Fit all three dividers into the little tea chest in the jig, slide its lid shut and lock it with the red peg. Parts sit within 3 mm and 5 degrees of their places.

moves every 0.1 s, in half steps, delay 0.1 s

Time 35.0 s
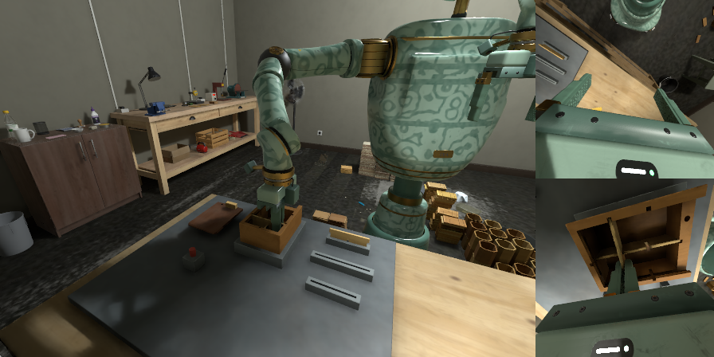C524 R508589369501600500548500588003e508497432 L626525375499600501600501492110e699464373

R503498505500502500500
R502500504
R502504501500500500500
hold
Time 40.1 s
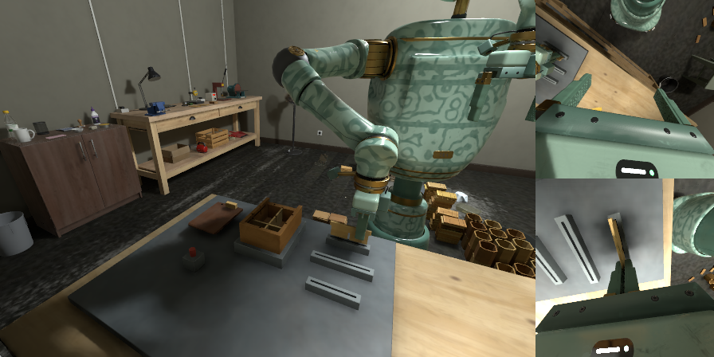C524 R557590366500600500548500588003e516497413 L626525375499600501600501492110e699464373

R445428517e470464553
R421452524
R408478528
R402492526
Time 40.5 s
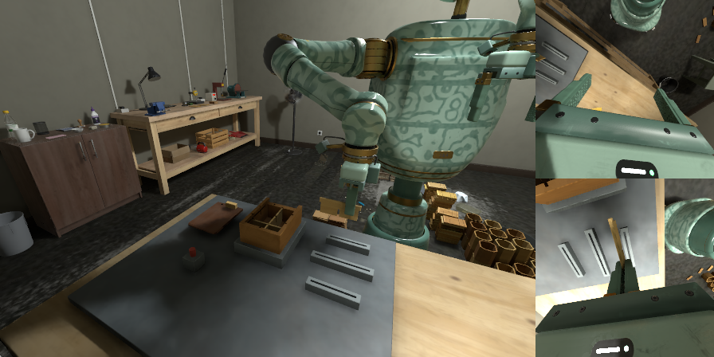C524 R547576369500600500548500588003e510491424 L626526375499600501600501492110e699464373

R399502529
R401504530
R402504529
R414504523
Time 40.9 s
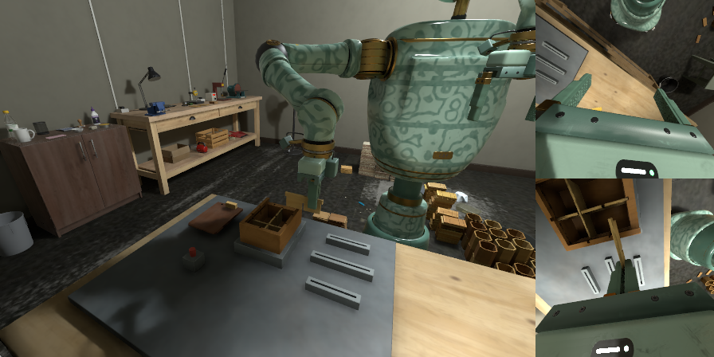C524 R527575374501600500548499588003e506493438 L626525375499600501600501492110e699464373

R431504519
R460502511
R486500504
hold
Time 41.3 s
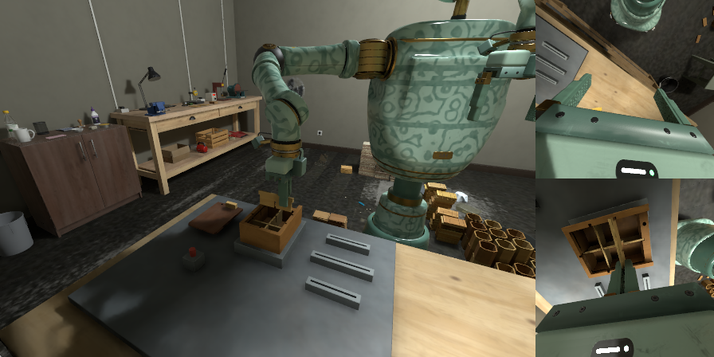C524 R512576378500600500548500588003e505494445 L626525375499600501600501492110e699464373

R500498500
R500500500
R501506498504500508500e503492484
R504514498507500513500
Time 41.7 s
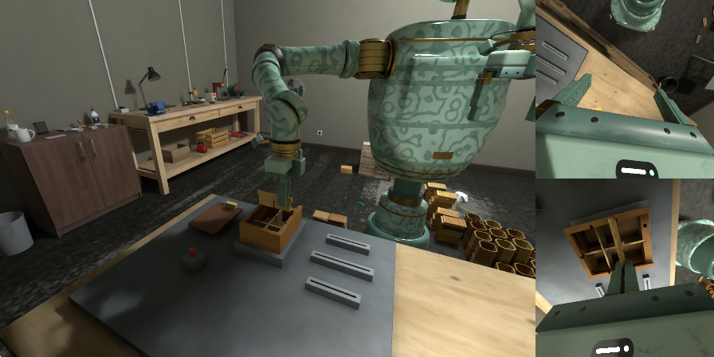C524 R512576378500600500548500588003e505494445 L626525375499600501600501492110e699464373

R508512496506500512500
R507510498
R503512500500500497500
R502518501496500492500
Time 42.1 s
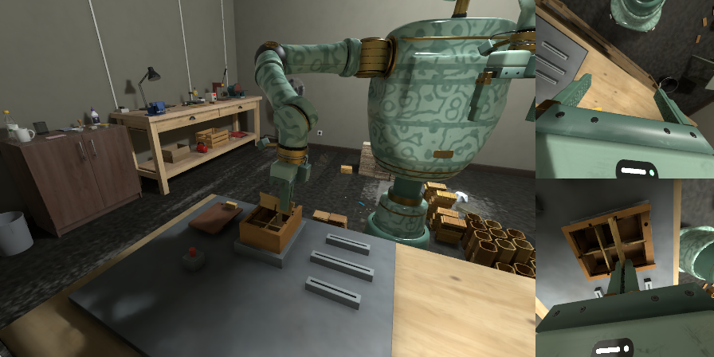C524 R513579377493600504548500588003e505493440 L626526375499600501600501492110e699464373

R500516500495500493500
R501512498497500495500
R501512498497500495500
R500514500497500495500
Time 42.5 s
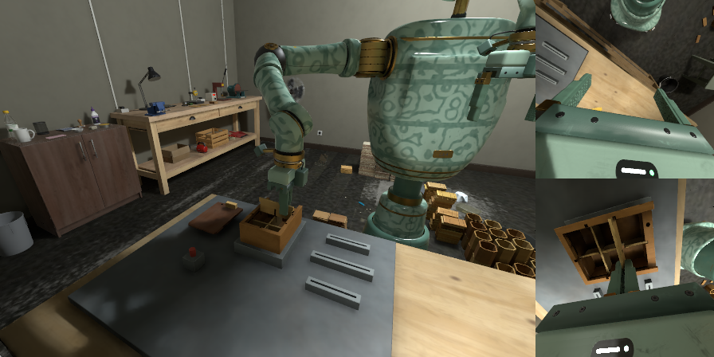C524 R513582377497600502548500588003e505494440 L626525375499600501600501492110e699464373

R499514502497500495500
R502512501
R502506504
R503500505
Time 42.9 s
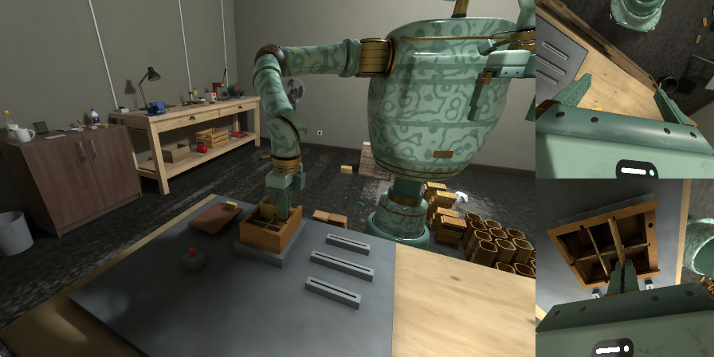C524 R513585377501600500548500588003e505495441 L626525375499600501600501492110e699464373

R503500505
R503500505500502500500
R502500501500500500500
R500500497500498500500
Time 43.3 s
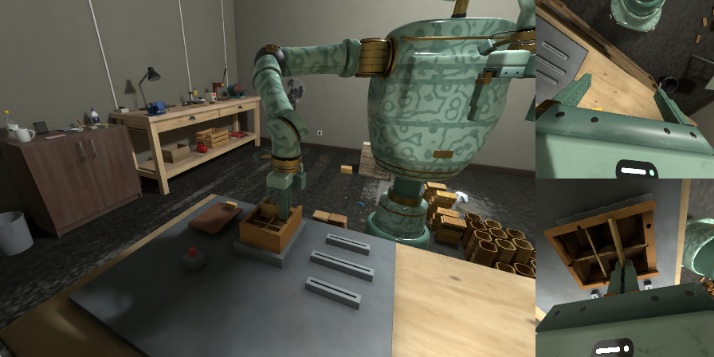C524 R513585378500600500548500588003e505495441 L626525375499600501600501492110e699464373

R497498495
R497498495
R498502499
R499504502
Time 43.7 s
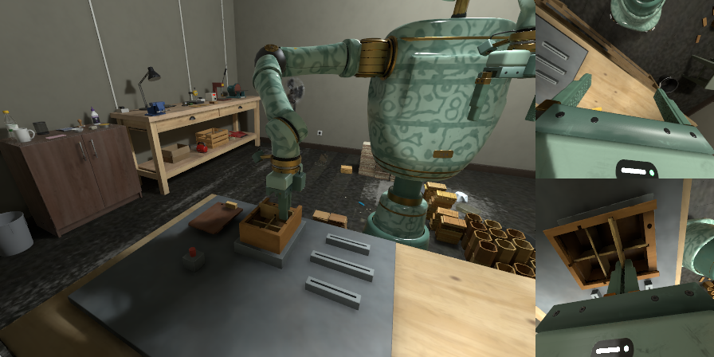C524 R513585378501600500548500588003e505495441 L626525375499600501600501492110e699464373

R499504502
hold
R500500500502500501500
hold
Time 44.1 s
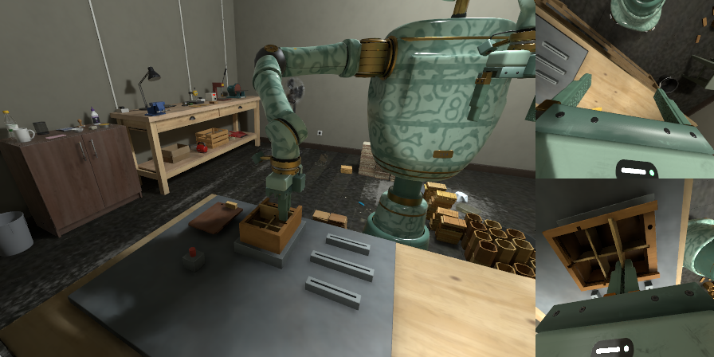C524 R512586378500600500547500588003e505495441 L626525375499600501600501492110e699464373

hold
R500510500
R500518500
R500516500
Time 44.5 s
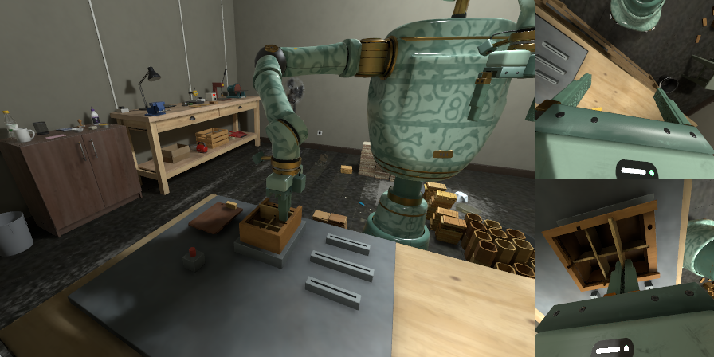C524 R513587378500600500548500588003e505495440 L626525375499600501600501492110e699464373

R502506501
R503502503
R503502505500502500500
R500502503
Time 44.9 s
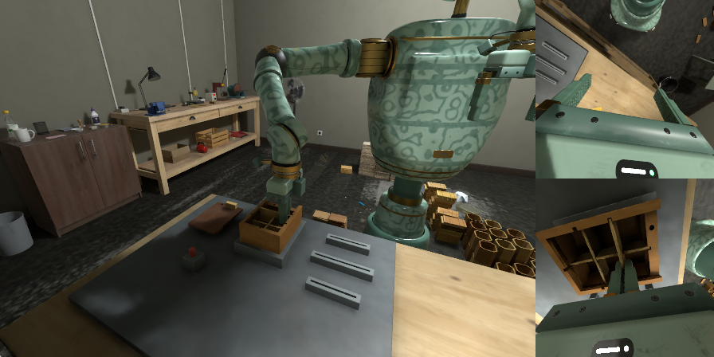C524 R513589378500600500547500588003e506496439 L626525375499600501600501492110e699464373

R500502500500500500500
R500502500
hold
R500500500
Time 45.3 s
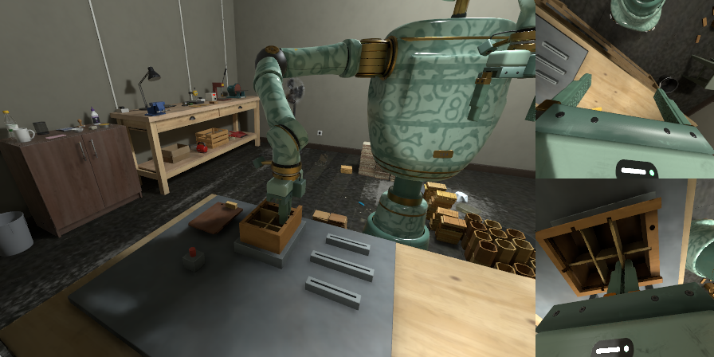C524 R513589378500600500548500588003e506496439 L626525375499600501600501492110e699464373

hold
hold
R502506501
R502514501
R500514500
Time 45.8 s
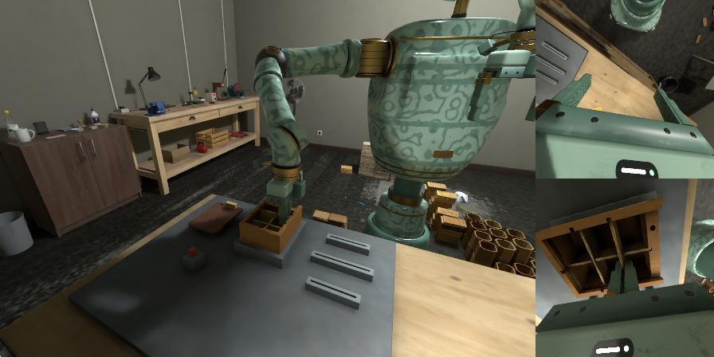C524 R513591378500600500548500588003e506496439 L626525375499600501600501492110e699464373

R500508500500500500515
hold
hold
hold
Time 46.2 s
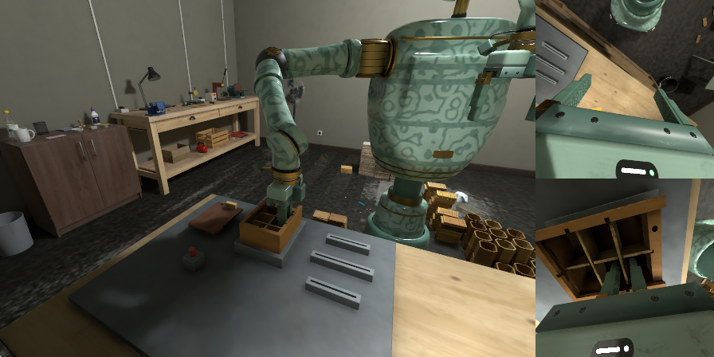C524 R513592378500600500548500588018e506497438 L626525375499600501600501492110e699464373

hold
hold
R499472502
R497446503
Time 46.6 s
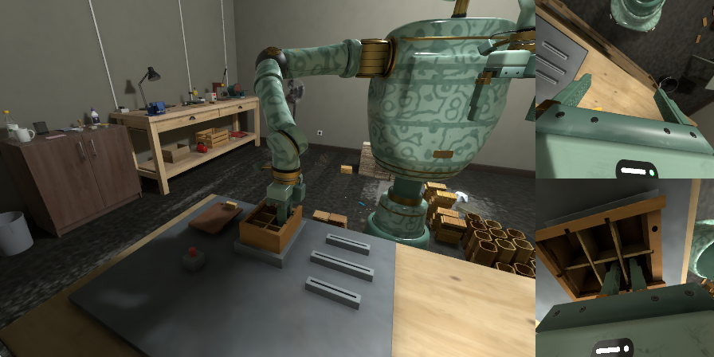C524 R513592378500600501548500588018e506497438 L626525375499600501600501492110e699464373

R491430511
R480434522500500500520
R452458541
R428488560
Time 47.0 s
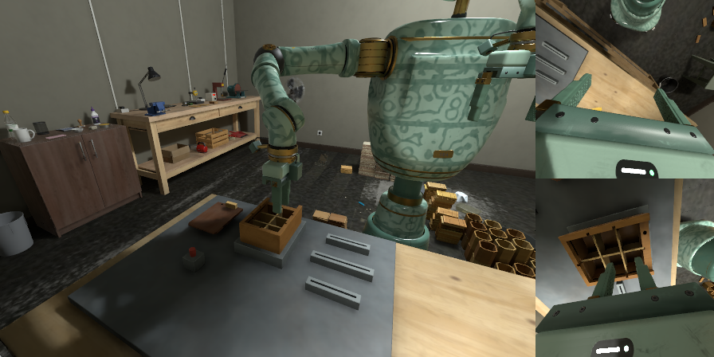C524 R510579381500600500548500588038e504494446 L626525375499600501600501492110e699464373

R418504570501500498500
R418506572
R418504570
R418506570e505510551
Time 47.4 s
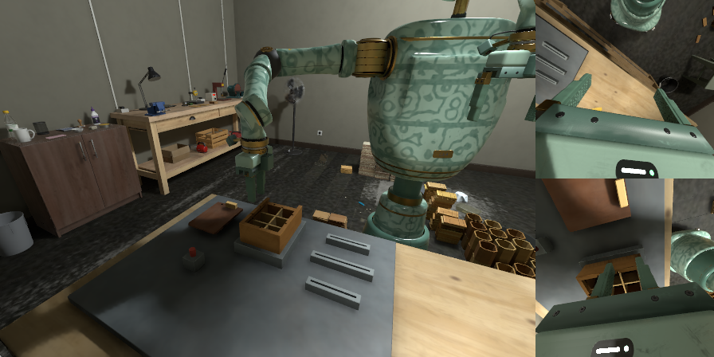C524 R493579395501600500548499588038e504495459 L626525375499600501600501492110e699464373

R421514565e507512539
R428524560
R450538542
R474550523
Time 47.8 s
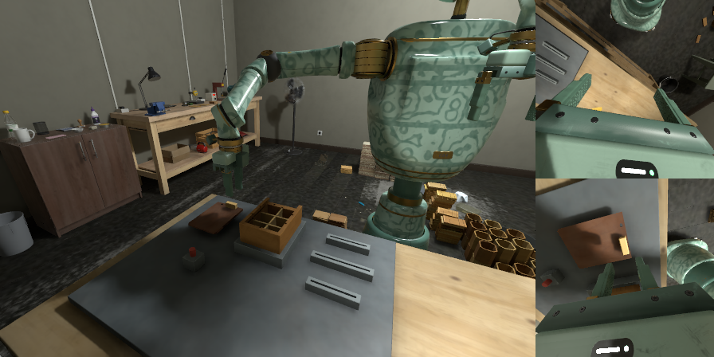C524 R477583408501600500548499588038e505496467 L626525375499600501600501492110e699464373

R489536507
hold
hold
hold
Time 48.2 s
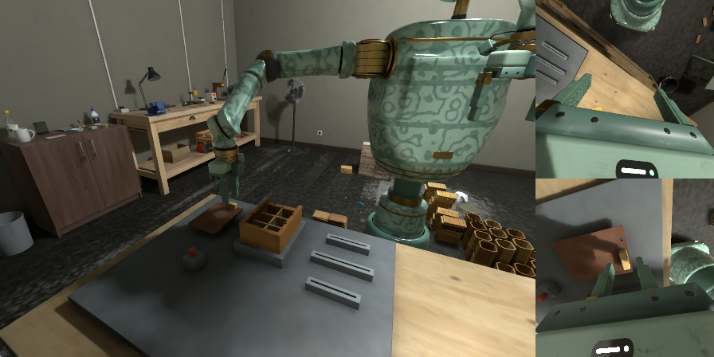C524 R475589409500600501548499588038e504497464 L626525375499600501600501492110e699464373

hold
hold
R504500498
hold
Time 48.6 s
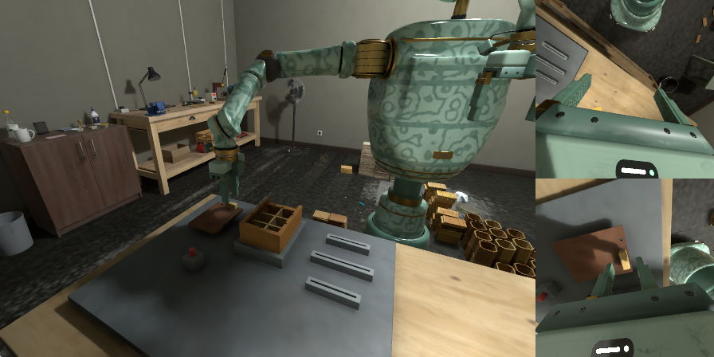C524 R475589409500600501548499588038e504497464 L626525375499600501600501492110e699464373

hold
hold
R497512500
R497526500
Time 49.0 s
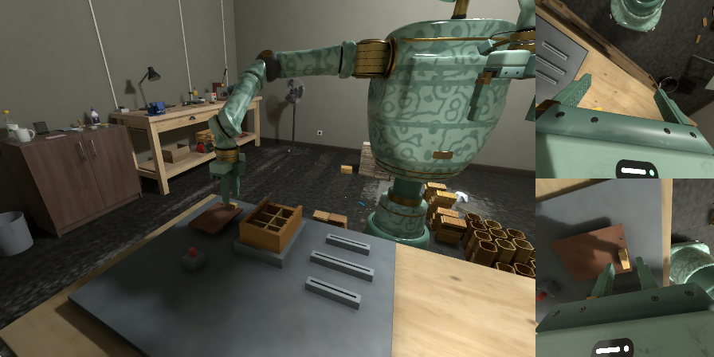C524 R475589409500600500548499588038e504497464 L626525375499600501600501492110e699464373

R498532499499500502500e497496475
R498528499
R500518500
hold
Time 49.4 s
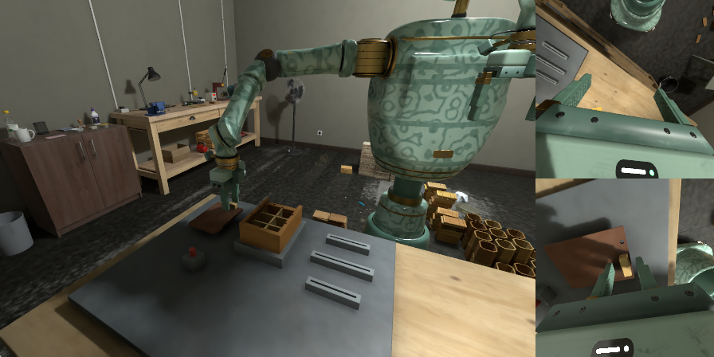C524 R475595409500600500548500588038e504496459 L626525375499600501600501492110e699463373

R500500500
R500498500500500500462
hold
hold
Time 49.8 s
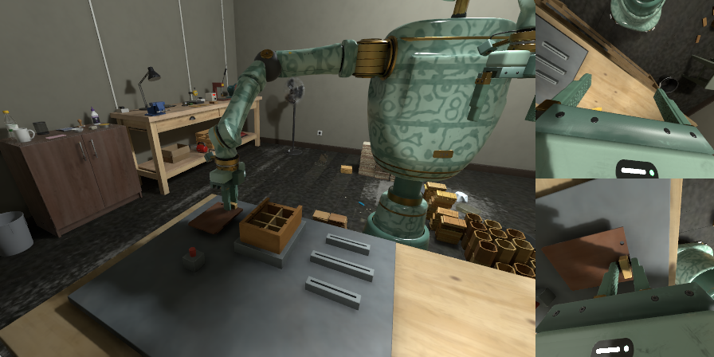C524 R474596409500600500548500588013e504496458 L626525375499600501600501492110e699464373

hold
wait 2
R506476502
R515450504
R531426510
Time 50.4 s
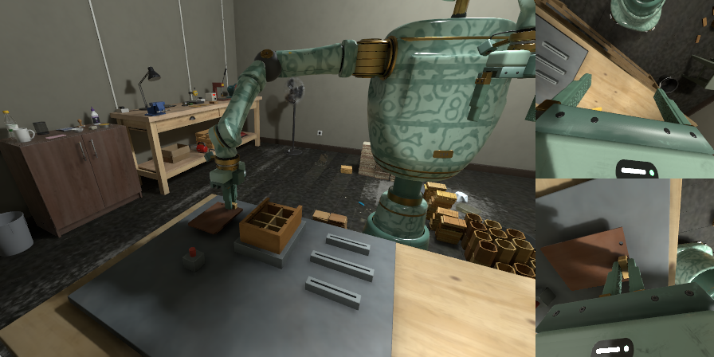C524 R475594409500600500548500588013e504496460 L626525375499600501600501492110e699464373

R548418513
R569430517
R586456521
R601480525
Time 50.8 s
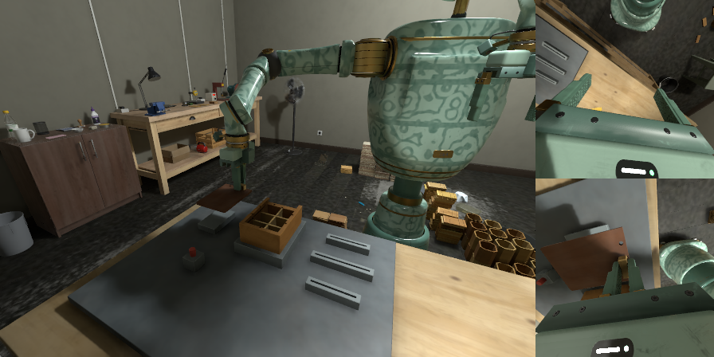C524 R484579411499600500548501588013e506495474 L626525375499600501600501492110e699464373

R607494527
R607500527
R608502526501500498500
R608504526
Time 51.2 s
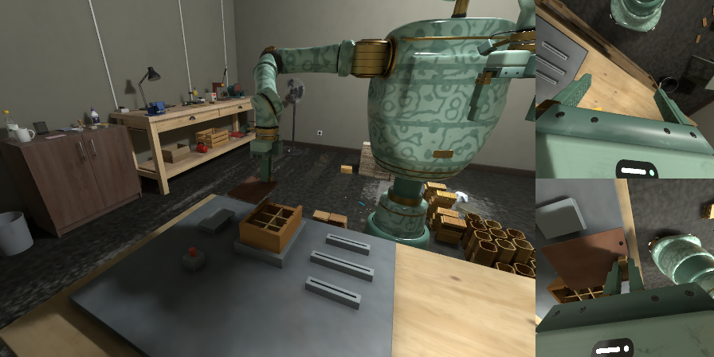C524 R505576416499600500548501588013e509492483 L626525375499600501600501492110e699464373

R606504525e503498505
R593506522e500500500
R574514516e496504489
R543526501
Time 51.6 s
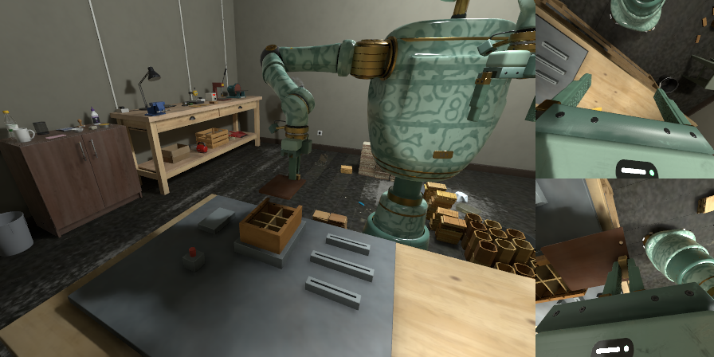C524 R526577421499600500548500588013e509491484 L626525375499600501600501492110e699464373

R519536490500500500500
R505526491
hold
hold
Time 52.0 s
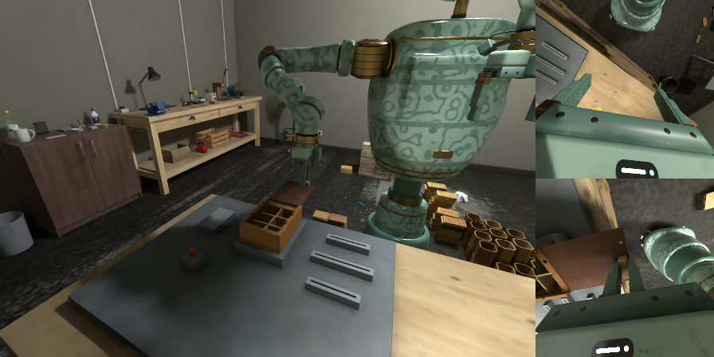C524 R532583420500600500548500588013e507492478 L626525375499600501600501492110e699464373

hold
hold
hold
R498500499
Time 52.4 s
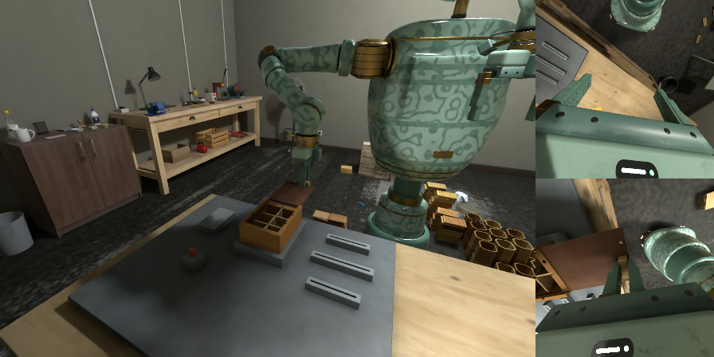C524 R532583420500600500548500588013e507492478 L626525375499600501600501492110e699464373

hold
hold
R500498500
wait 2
R501496496
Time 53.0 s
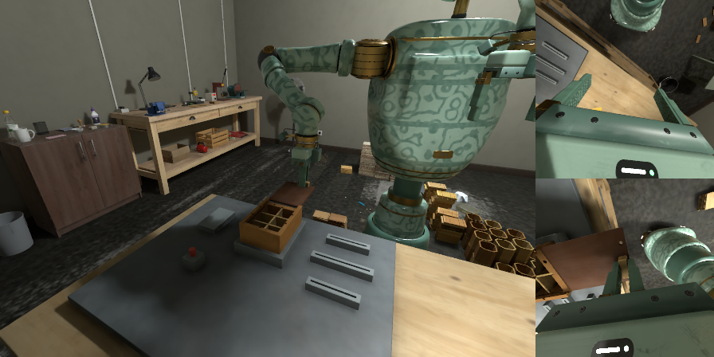C524 R532583420500600500548500588013e507492478 L626525375499600501600501492110e699464373

R500496490500502500500
R499496486
R497498487
R498500493
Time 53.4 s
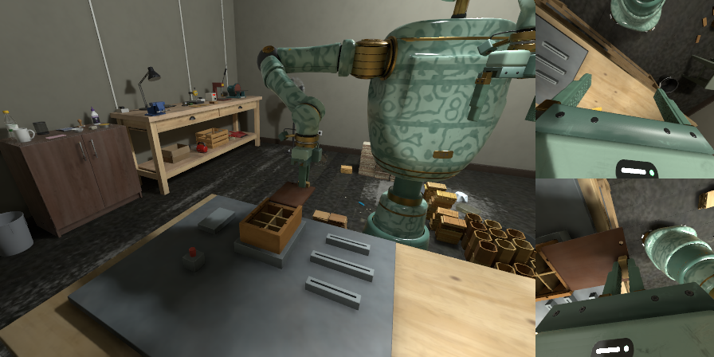C524 R531583418500600500549500587013e507492477 L626525375499600501600501492110e699464373

hold
hold
R500498500
R500498500
R497498495
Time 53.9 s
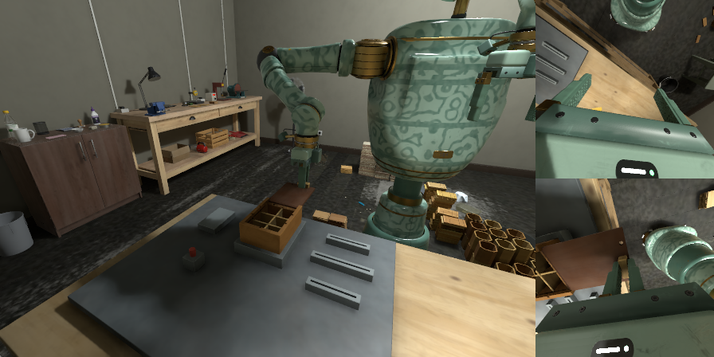C524 R531583417500600500549500587013e507493476 L626525375499600501600501492110e699464373

R491498485
R484498472
R477498461
R474500453
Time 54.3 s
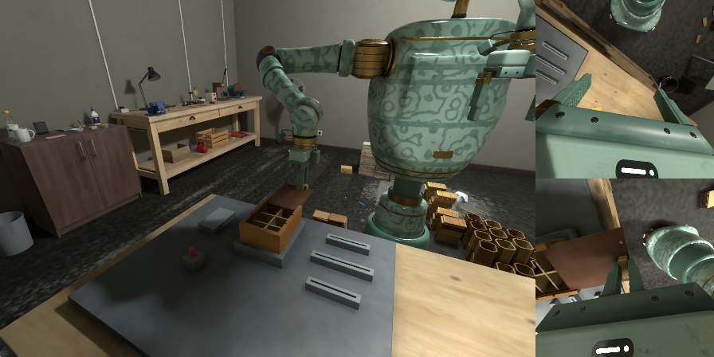C524 R529583413500600500549500587013e506493473 L626525375499600501600501492110e699464373

R472500449
R470498448
R469498446
R470498448
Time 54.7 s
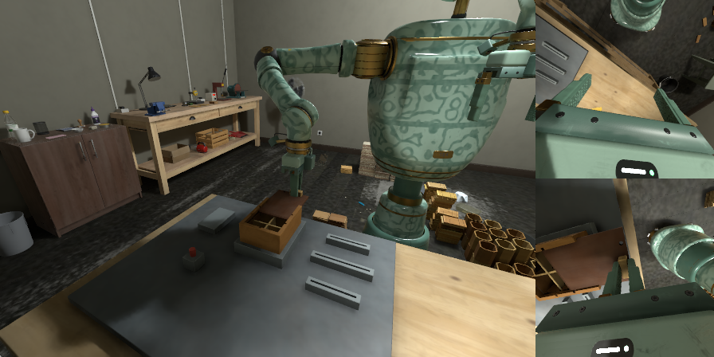C524 R523583403500600501548499587013e504494465 L626525375499600501600501492110e699464373

R472498452
R474498459
R479498465
R485500475
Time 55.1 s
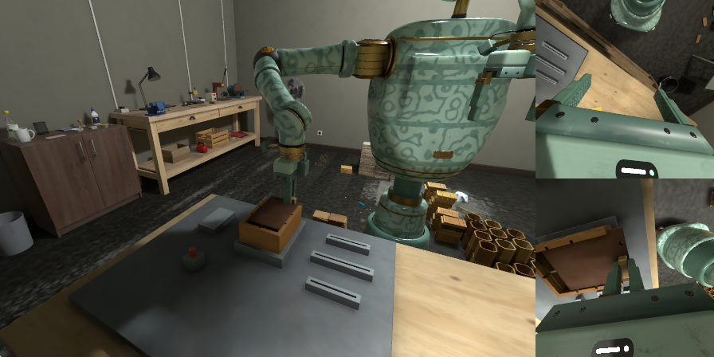C524 R517583393500600501548500588013e504495457 L626525375499600501600501492110e699464373

R490500481
R493498487
R493498492
R497498495500502500517
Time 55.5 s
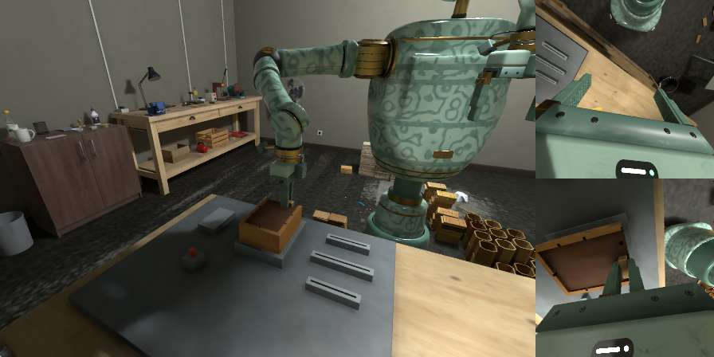C524 R515583389500600501548500588013e504495453 L626525375499600501600501492110e699464373

hold
R500500500
hold
hold
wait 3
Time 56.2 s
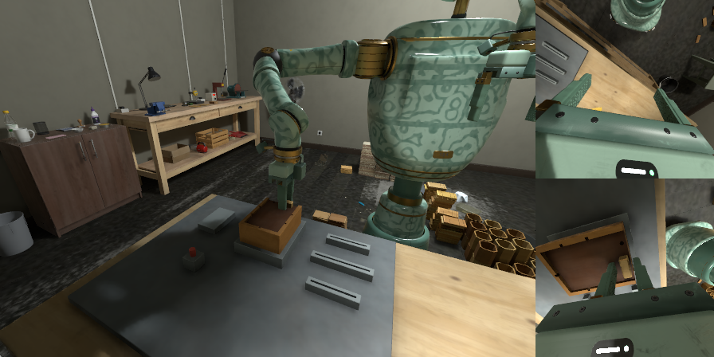C524 R514583389500600501549500587030e504496452 L626525375499600501600501492110e699464373

R500498503
hold
R502498501
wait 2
R502480501
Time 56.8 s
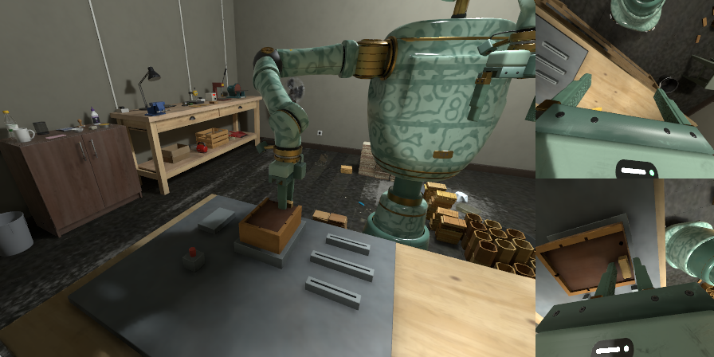C524 R514583389499600501549500587030e504495453 L626525375499600501600501492110e699464373

R502460501
R502450501
R500454503
R500472503500498500500
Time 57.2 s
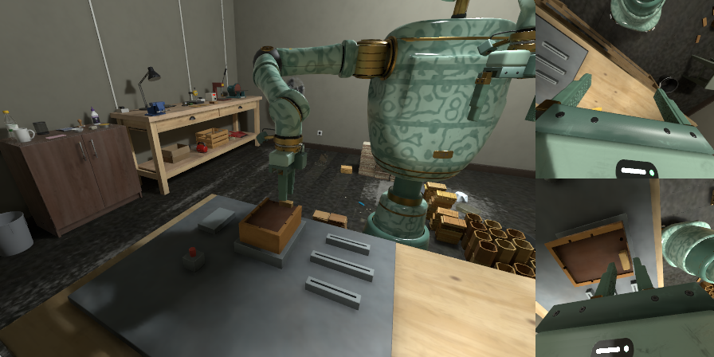C524 R515575389499600500549500587030e504495455 L626525375499600501600501492110e699464373

hold
R500498500
hold
B500499501
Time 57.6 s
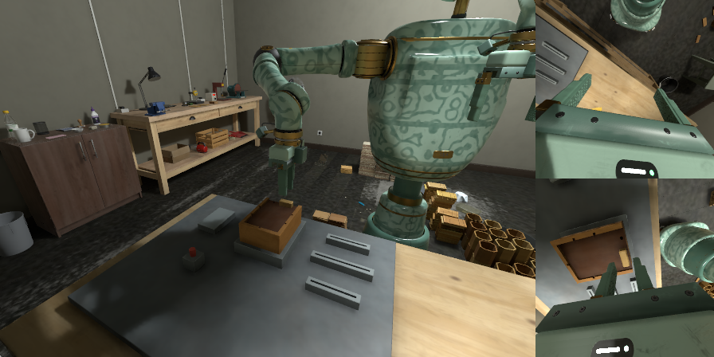C524 R514573389499600500549500587030e504494457 L626525375499600501600501492110e699464373

B501495511
B502487528
B504478546
B505473557
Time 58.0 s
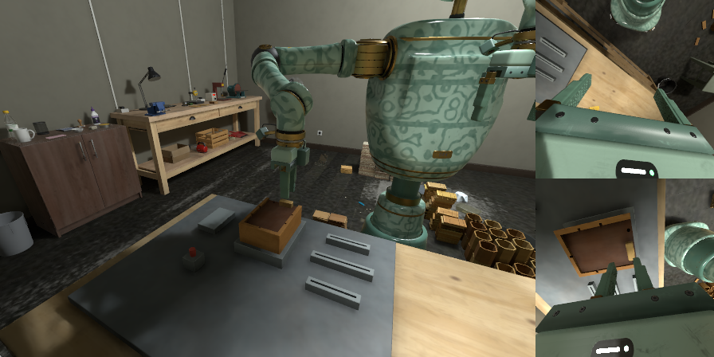C524 R515573382499600500544500590030e502494452 L627525374499600501600501498110e700464375

R498502499 B505472559
B504476552
B503483536
B502492517
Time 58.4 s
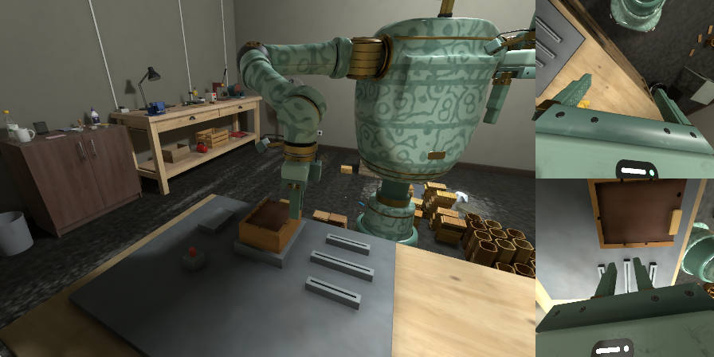C524 R518573361499600500529500596030e494494428 L630525371499600501599501513110e702464384

hold
hold
hold
hold
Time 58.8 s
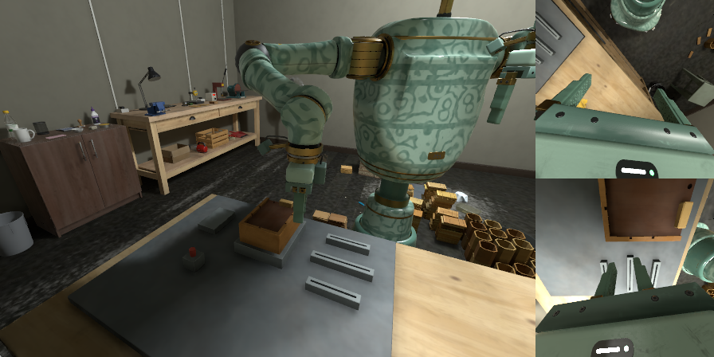C524 R519573360499600500528500596030e493494423 L630525371499600501599501515110e702464385

hold
R464502499500504500497
R427504498500508500497
R399506498498510499500
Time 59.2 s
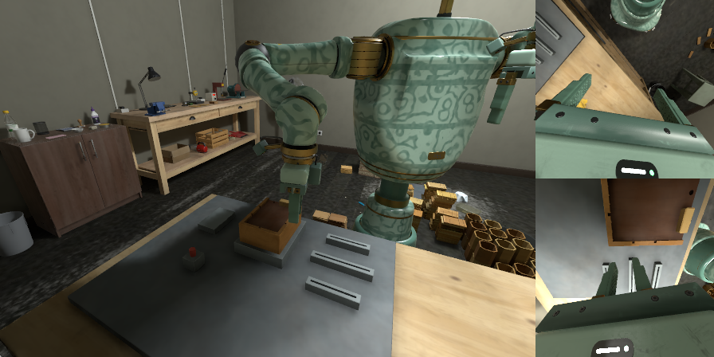C524 R514573359499600500530500596027e493494424 L630525371499600501599501515110e702464385

R387508496498512499500
R382508497500514500500
R384508496500514500500
R384508496500512500500
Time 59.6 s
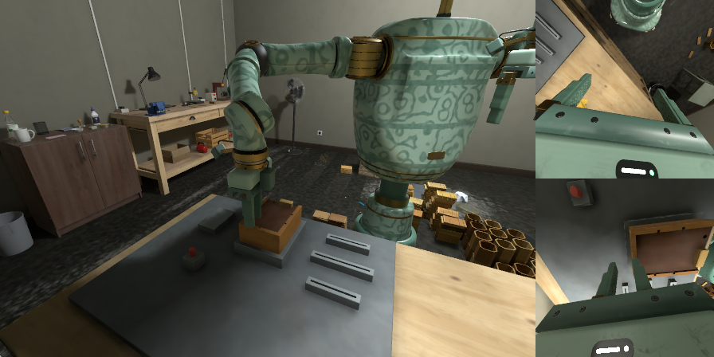C524 R491575358500600500538499592027e493494426 L630525371499600501599501515110e702464385

R386510495497512500500
R389516494499512502500
R400526496499512502500
R431544496499508502500
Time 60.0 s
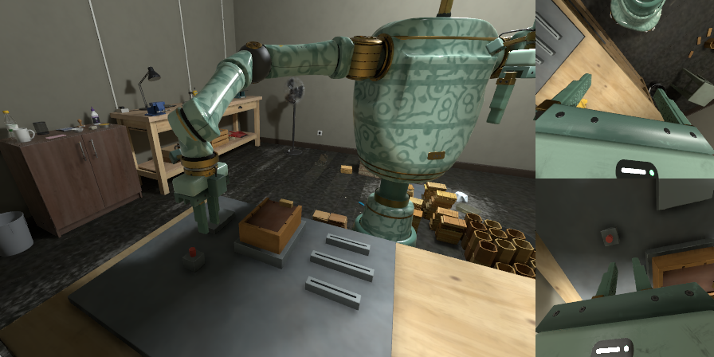C524 R467578357501600500546499589027e494495420 L630525371499600501599501515110e702464385

R464556497
R487542497
hold
R500502500
